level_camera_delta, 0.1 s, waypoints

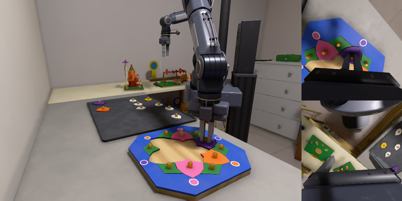R 108 23 1301, 0 100 0, -30 0 -95, 110. L 172 269 500, 0 100 0, 87 0 -49, 11. Base. Camera 304, -1 27 96, 100 2 0

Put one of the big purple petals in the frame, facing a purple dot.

R500500500500500500500 L503501501500501500489 B500500500
